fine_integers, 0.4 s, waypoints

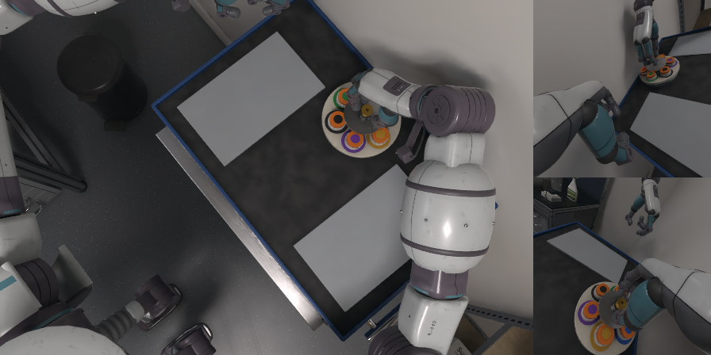R 842 73 106, -1 0 -100, 0 100 0, 28, tips 21 34 153, 34 82 154, 9 83 154. L 773 376 155, 0 0 -100, -82 58 0, 25, tips 24 -27 133, 25 -90 135, 9 -54 93. Base. Camera 486 -25 1042, 10 13 -99, 77 -63 0
84162,7264,10588,46,-31350,41,2827,2120,3381,15282,3387,8224,15414,915,8272,15403,77278,37587,15451,-14428,27844,42,2506,2425,-2654,13330,2500,-9020,13498,856,-5379,9267,0,0,0

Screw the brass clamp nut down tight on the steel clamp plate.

83918,7481,10677,-1088,-31430,79,1649,2121,3776,15282,3392,7545,15424,915,7679,15403,77251,37598,15473,-14428,27843,39,2490,2414,-2600,13331,2569,-9003,13487,858,-5413,9223,4,18,0
